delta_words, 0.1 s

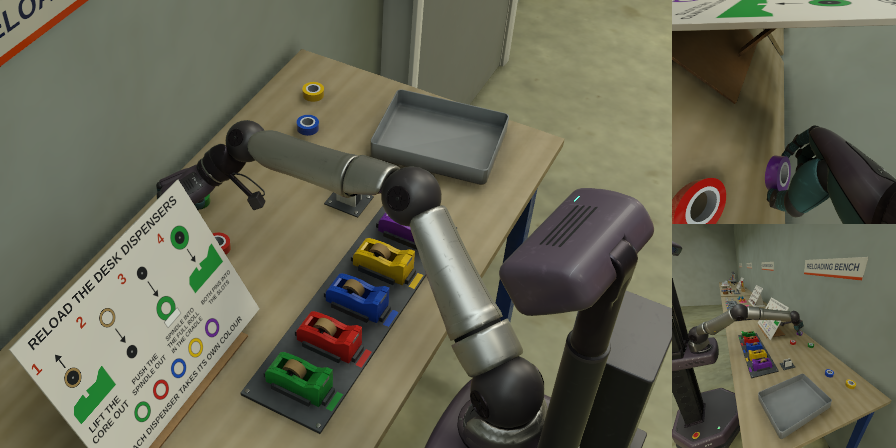R -312 1370 1341, -35 91 24, -77 -13 -63, 29, tips 15 16 125, 15 75 125, 6 45 63, -10 42 57, -22 41 51. Base. Camera 1440, 0 72 70, 100 0 0

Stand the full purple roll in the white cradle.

R right 32 up 20 away 16 tipnear 9 cw 7 tipright 2 close 15t501516497i501485497m500500501r500502499l501499501 B500500500
